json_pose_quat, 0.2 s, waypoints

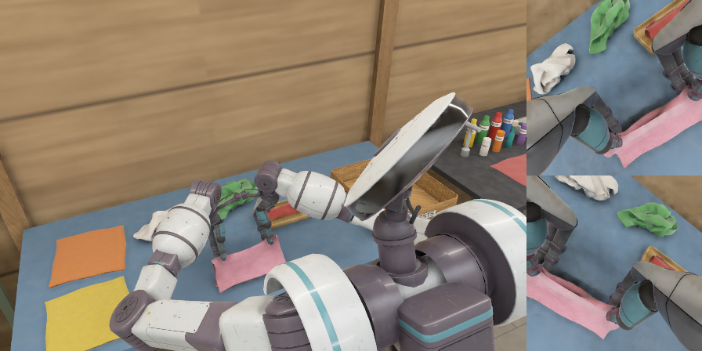R 719 7 886, -54 -1 -84, 84 0 -54, 0, tips 22 43 154, 31 62 155, 6 62 153. L 720 183 884, -53 0 -85, -85 0 53, 1, tips 21 -40 155, 30 -63 155, 7 -62 154. Base. Camera -342 420 1898, 78 -30 -55, -38 -92 -4
{"right": {"position": [0.719, 0.007, 0.886], "rotation": [0.197, -0.677, -0.680, 0.200], "gripper": 0.000, "thumb": [0.022, 0.043, 0.154], "index": [0.031, 0.062, 0.155], "middle": [0.006, 0.062, 0.153]}, "left": {"position": [0.720, 0.183, 0.884], "rotation": [0.198, 0.679, -0.679, -0.195], "gripper": 0.001, "thumb": [0.021, -0.040, 0.155], "index": [0.030, -0.063, 0.155], "middle": [0.007, -0.062, 0.154]}, "base": [0.000, 0.000, 0.000]}

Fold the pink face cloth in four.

{"right": {"position": [0.747, 0.006, 0.865], "rotation": [0.197, -0.677, -0.680, 0.201], "thumb": [0.026, 0.079, 0.138], "index": [0.028, 0.038, 0.143], "middle": [0.007, 0.054, 0.148]}, "left": {"position": [0.748, 0.182, 0.859], "rotation": [0.196, 0.680, -0.679, -0.194], "gripper": 0.000, "thumb": [0.026, -0.080, 0.138], "index": [0.028, -0.038, 0.143], "middle": [0.007, -0.053, 0.149]}, "base": [0.001, 0.000, 0.000]}
